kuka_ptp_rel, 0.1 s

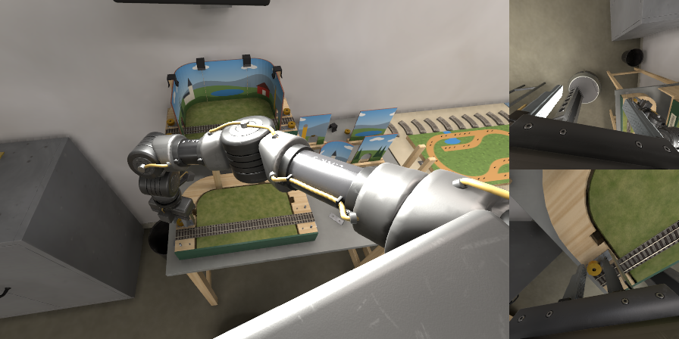R joints 69 -13 -97 47 -74 -13 8, 519 47 80, 0 1 -100, -63 -77 0, 31. L joints 164 59 -135 135 -84 39 -150, 330 400 498, 0 -1 -100, 82 -57 0, 110. Torso joints 929. Base. Head -23 52. Camera 119 -29 768, 57 -24 -79, -39 -92 0

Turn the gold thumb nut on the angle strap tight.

R: PTP_REL {A1 0.01, A2 -0.02, A3 -0.05, A4 -0.09, A5 -0.01, A6 0.08, A7 -0.39}
R: GRIP(2.5)
L: PTP_REL {A1 -0.02, A2 -0.04, A3 0.03, A4 0.02, A5 0.04, A6 0.01, A7 0.06}
